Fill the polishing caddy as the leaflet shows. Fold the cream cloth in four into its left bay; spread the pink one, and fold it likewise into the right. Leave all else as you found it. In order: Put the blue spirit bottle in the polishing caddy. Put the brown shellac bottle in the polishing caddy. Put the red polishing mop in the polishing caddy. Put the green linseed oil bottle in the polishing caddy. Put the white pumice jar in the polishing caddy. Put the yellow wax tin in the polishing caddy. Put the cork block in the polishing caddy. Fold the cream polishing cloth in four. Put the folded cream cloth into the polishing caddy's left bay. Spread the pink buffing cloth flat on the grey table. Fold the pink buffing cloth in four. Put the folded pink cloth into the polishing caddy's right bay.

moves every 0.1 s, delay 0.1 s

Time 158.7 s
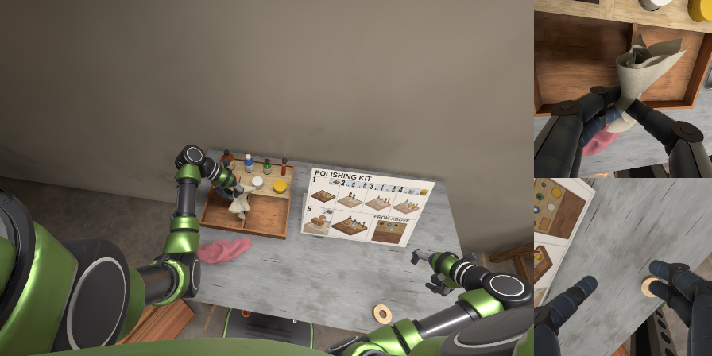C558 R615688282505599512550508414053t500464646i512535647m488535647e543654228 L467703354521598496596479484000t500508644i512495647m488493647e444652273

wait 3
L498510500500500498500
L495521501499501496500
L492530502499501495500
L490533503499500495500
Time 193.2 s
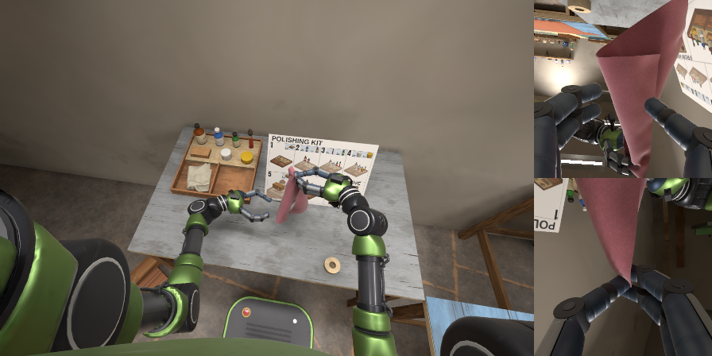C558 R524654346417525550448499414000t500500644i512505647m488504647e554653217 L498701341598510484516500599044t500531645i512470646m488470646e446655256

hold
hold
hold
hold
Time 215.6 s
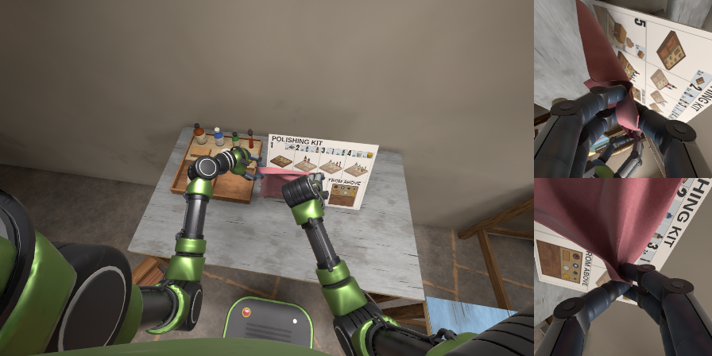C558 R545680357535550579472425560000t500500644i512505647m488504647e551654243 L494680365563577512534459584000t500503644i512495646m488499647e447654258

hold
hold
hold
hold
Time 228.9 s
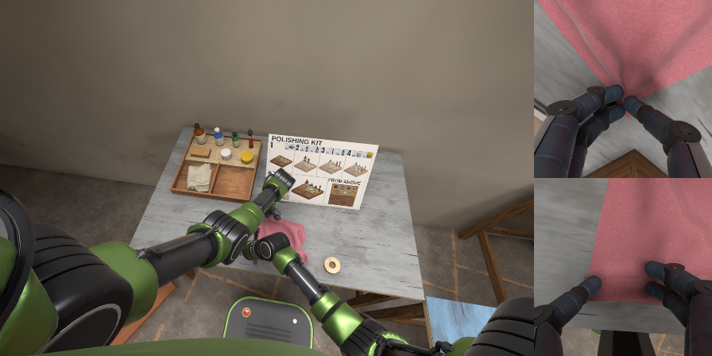C558 R490738310506598520600493506043t500469645i512530646m488530647e554655235 L496738350497600505418501443000t500509646i512493647m488496648e472640293

Li500506500
Li500506500
Lt500486494i500509496m500511494
Lt500474486i500516490m500520488
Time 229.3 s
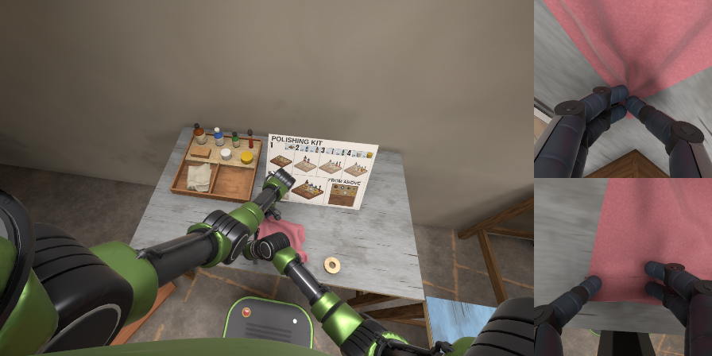C558 R490738310506598520600493506043t500469645i512530646m488530647e554655234 L496738350498600505418501443000t500511646i512498647m488498648e472640293

Rt500499500 Lt500466477i500522484m500528482
Lt500468478i500521486
Lt500471481i500519488
Lt500479486i500516490m500520487
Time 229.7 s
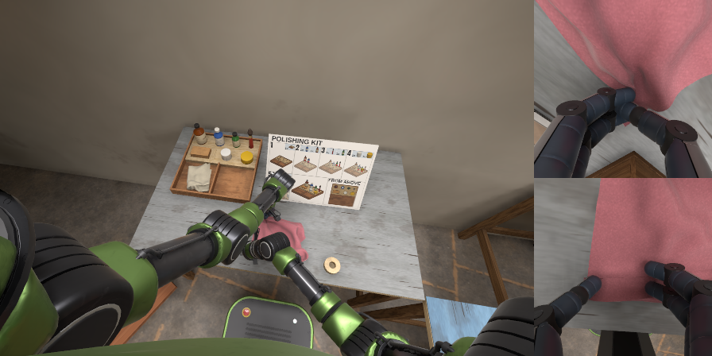C558 R490738310506598520600493506044t500469645i512530646m488530647e554655234 L496739350497600505418501443000t500498640i512504642m488507643e472640293

Lm500515490
Li500514492
Lt500483488
hold
hold
hold
hold
hold
Rt500501500
hold
hold
hold
hold
hold
hold
hold
hold
hold
Rt500499500
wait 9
Rt500501500
hold
hold
hold
hold
hold
R500500499 L500498500497500499500t500485489i500512492m500512492
Rt500499500 L500498500495499498500t500499498i500498499m500497499
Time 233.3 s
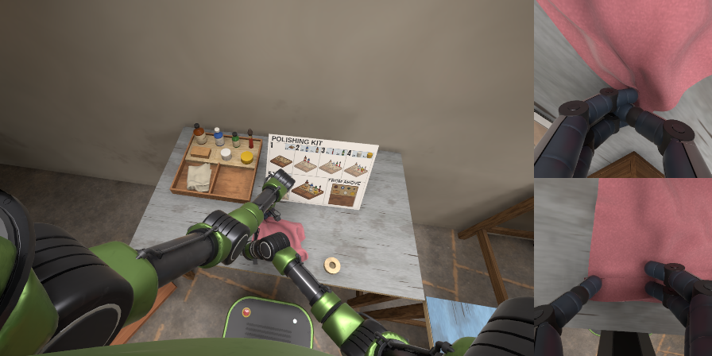C558 R490738310506598520600493506043t500469645i512530646m488530647e554655234 L496739350498600505418501443000t500496639i512506641m488510641e472640293

Lt500522505i500476504m500478504
L499499499t500529506i500469505m500465505
L499499499499500499500t500534507
Lt500530508i500474506
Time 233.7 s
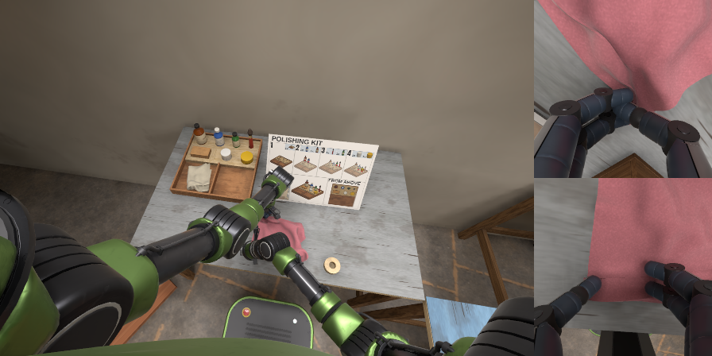C558 R490738309506598520600493506044t500469645i512530646m488530647e554655234 L496739350499600500418500443000t500507640i512489644m488497642e473638296

Lt500518502i500486501m500482502
Lt500511501i500491501
Lt500509501i500495500
Li500498500
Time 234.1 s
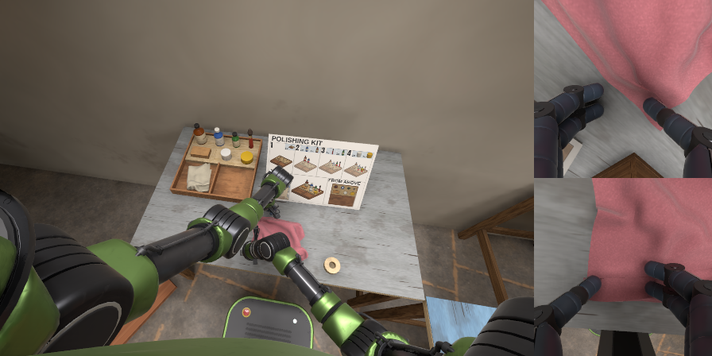C558 R490738310506598520600493506044t500469645i512530646m488530647e554655234 L496738350500600500418500443043t500531645i512471646m488472646e473638296

Lt500504501
hold
Lt500501500
Rt500501500
Lt500500501
hold
Lt500499500
hold
Lt500498500
L500501499501501499500
L501500498502505496500t500498500
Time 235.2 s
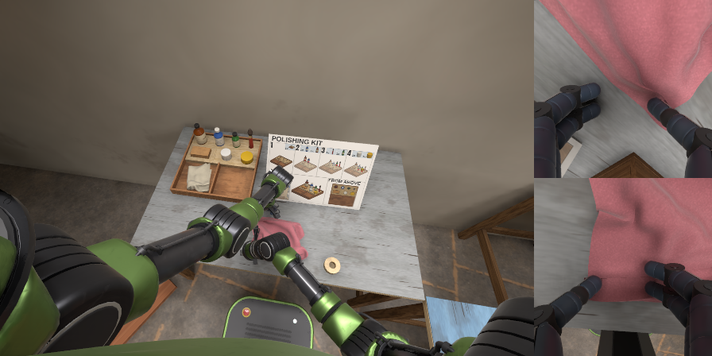C558 R490738310506598520600493506043t500469645i512530646m488530647e554655234 L496738350500600499418499443048t500534646i512469646m488470646e473638296

Rt500500501 L501499497503510492500
L502499498504514489500t500497500
L503498500505515488500
Rt500499500 L504498505505515488500
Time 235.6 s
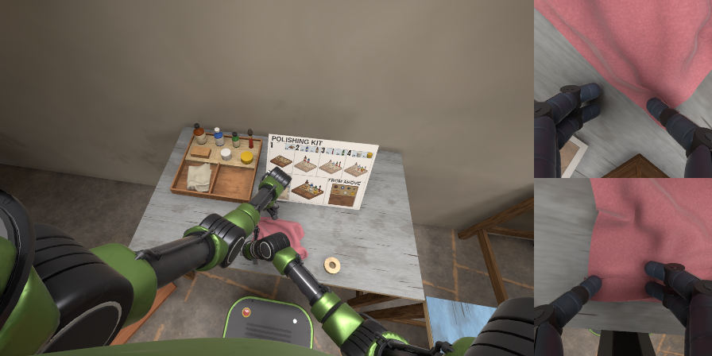C558 R490738310506598520600493506043t500469646i512530646m488530647e554655234 L496738350507600501413506451047t500533645i512469646m488470646e469643290

L505499508504513490500t500498500
L507500512503509493500
R500501499 L507501514
R499501497 L507501515t500501500
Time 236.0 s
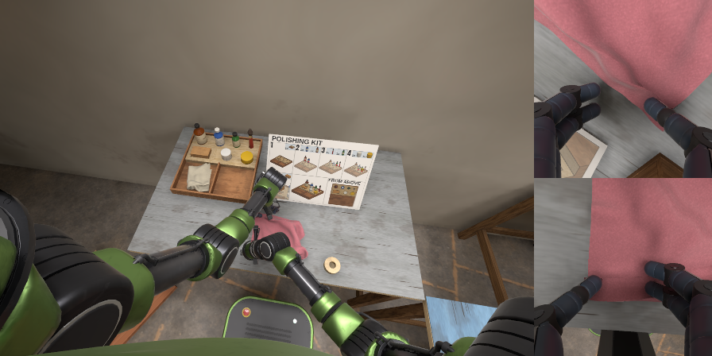C558 R490738310506598520600493506044t500469646i512530646m488530647e554655235 L499737352519598503408519465044t500530645i512469646m488470646e466645287

R499501494t500499499 L507501514
R499501491 L506501511t500502501
R498500487 L504501509
R498500485t500499500 Lt500502501
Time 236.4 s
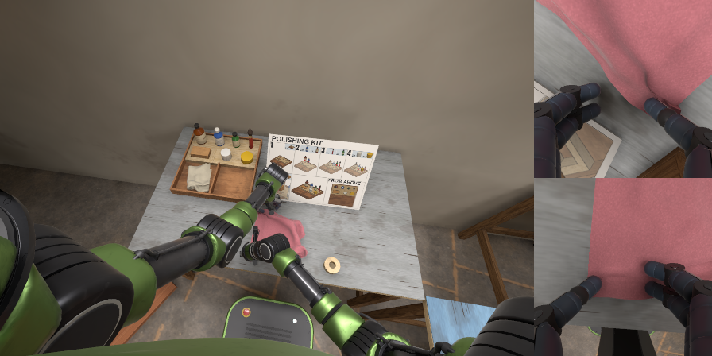C558 R490738308506598520600493506044t500469645i512530646m488530647e554655234 L501737357520598504408520466045t500531645i512469646m488470646e469642292

R498500483 L501501502
R497500483
R497500483t500500501
R497500485
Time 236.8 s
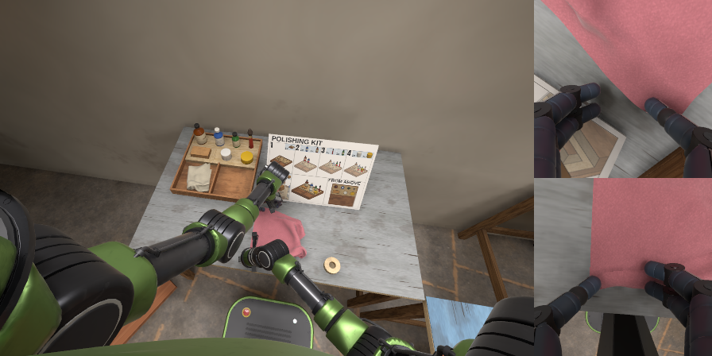C558 R489738303506598520600493505044t500468645i512530646m488530647e557655231 L501737359520598504408520466045t500531646i512469646m488470646e470641294

R498500487
R498501488
R499501490 Lt500502500
R499501494
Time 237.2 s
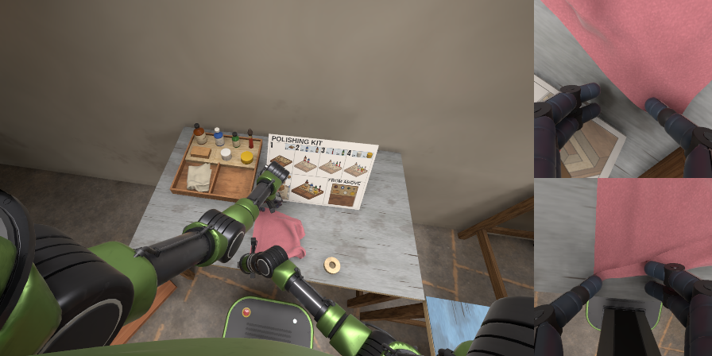C558 R488738298506598520600493505043t500470646i512530646m488530647e559655229 L501737359520598504408520466045t500532646i512469646m488470646e470641294

hold
Rt500498500 Lt500502501
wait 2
R499493497500503500500 L498497498500499500500
R499486497498507501500t500499500 L496493496500497501500t500498500i500503500m500502500
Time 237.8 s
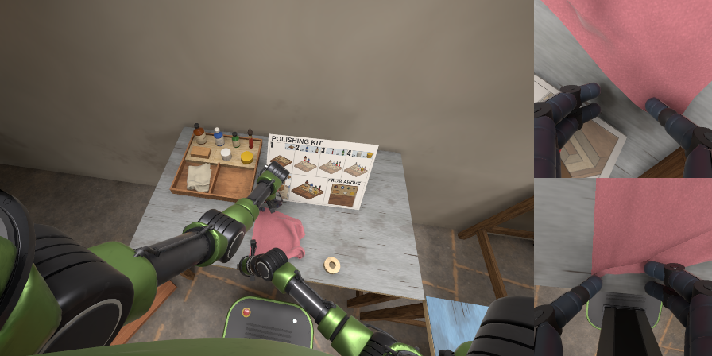C558 R488738297506598520600493505043t500470645i512530646m488530647e559655229 L501737359520598504408520466046t500532646i512469646m488470646e470641294

R499485502496515502500t500507498i500495499m500495499 L493490494499495503500t500493498i500505499m500505499
R499490508494524503500t500516496i500489498m500489498 L492490493499493504500t500496499i500503500m500502500
R500495512492531504500t500522493i500484496m500484496 L489493491498491506500t500491498i500506499m500506499
R500497515491533505500t500496502i500502501m500502501 L487497490498489507500t500501501i500500501m500499501
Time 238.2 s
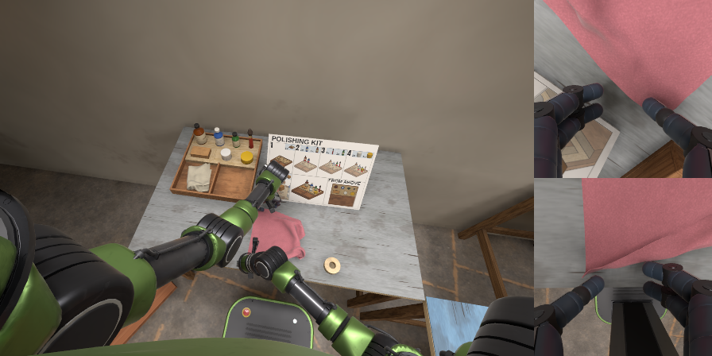C558 R488734297507599514599495490034t500475644i512526646m488526646e560655228 L499734357517599504409517461039t500528645i512472646m488473646e468642292

R500498515492532505500 L487499490498489508500
R500499513493528504500 L488500491498489507500m500498501
R500500509495521503500t500494501 L490500492498491506500i500499500
R500500505497514502500 L491500493498492505500
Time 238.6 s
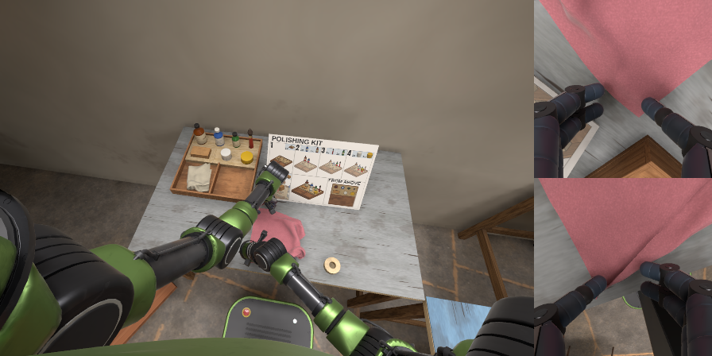C558 R488733302504600502588497453036t500473645i512526646m488526647e557655231 L495734354508600503414508449039t500528646i512473647m488472647e468643291

R501500502 L494499495
hold
R500499500500501500500
hold
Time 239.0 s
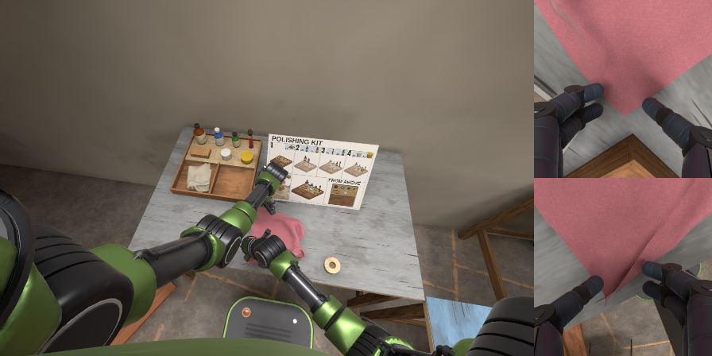C558 R488733304502600498582497443039t500471645i512528646m488528647e556655232 L493734352503600502418504443040t500529646i512472647m488472647e468642291

hold
R500502503 L503502498500500501500
R499505507 L505504497
R499508509 L505507497
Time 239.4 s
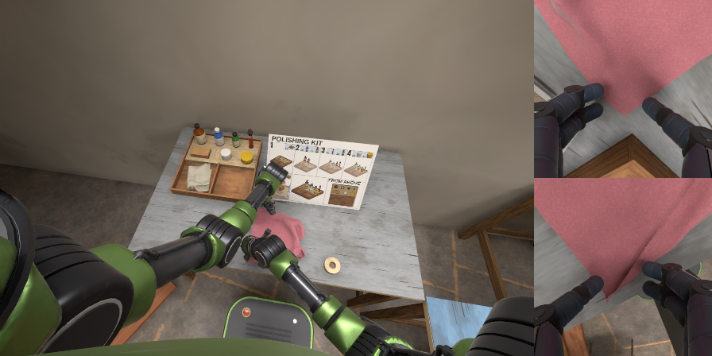C558 R488734304502600498582497442039t500471645i512528646m488528647e556655232 L493734352503600502418503443040t500529646i512472647m488472647e468642292

R499510508 L503509498
R499509504 L501509498
R499507500 L500508499
R500504495 L500505499
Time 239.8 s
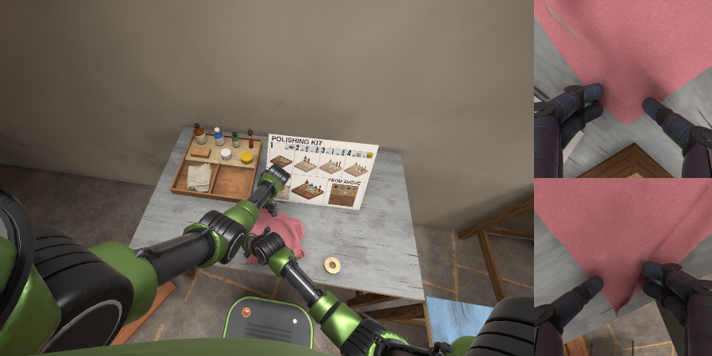C558 R488737307502600498582497442039t500471645i512528646m488528647e554655234 L494737352502600502418503443040t500529646i512472647m488472647e470641293

R500502492 L500503499
R500501491
R499501491 L499502499500500500500
R499502493
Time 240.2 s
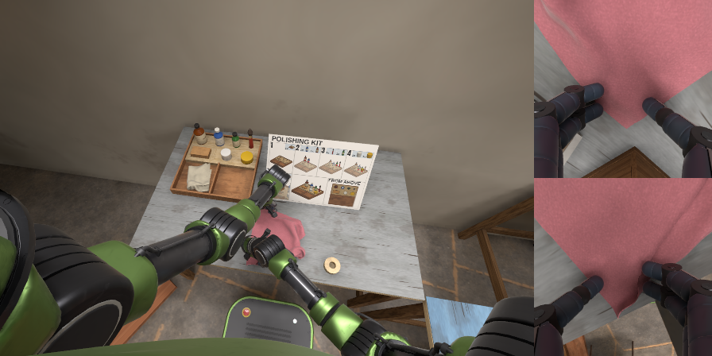C558 R488738305503600498582497442039t500471645i512528646m488528647e554655234 L494738352502600502418503443040t500529645i512472647m488472647e471640295

R500502495
R500501497
hold
R500501498500500500500
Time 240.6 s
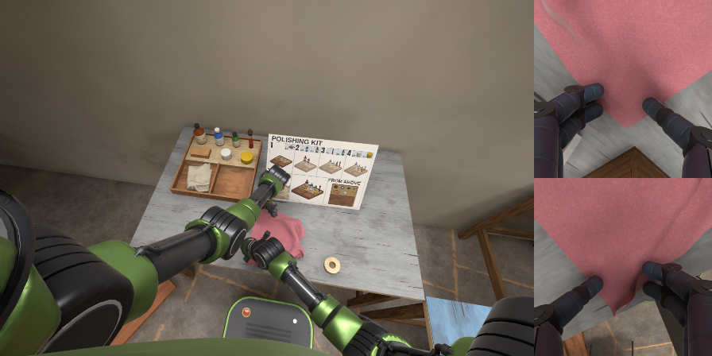C558 R487738304502600499582497442040t500471645i512528646m488528647e555655233 L494738352502600501418502443040t500529645i512472647m488472647e471639296

Ri500501500
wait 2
Lt500501500
R500502499t500504500i500497500m500496500 Lt500496500i500504500m500505500
Rt500505500i500496500m500495500 Lt500495500i500505500
Ri500496500m500495500 Li500505500m500505500
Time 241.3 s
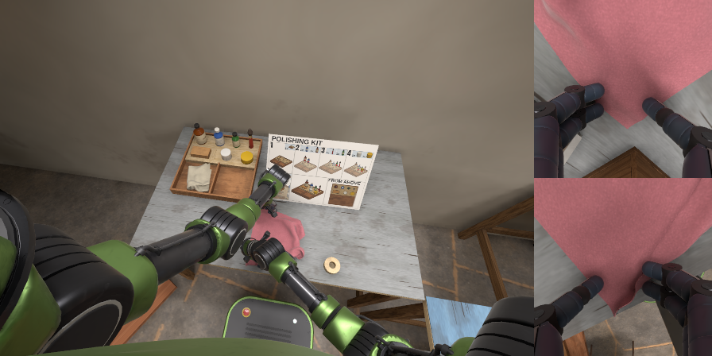C558 R487738304502600499581498442038t500472645i512527646m488526647e555655233 L494738352502600501418502443037t500528645i512474647m488474647e471639296

Rt500505500i500496500m500495500 Lt500501500i500505500m500505500
R501502498t500505500i500496500m500495500 Lt500501500i500505500m500505500
Ri500496500m500495500 Li500505500m500505500
Rt500505500i500496500m500495500 Li500505500m500506500
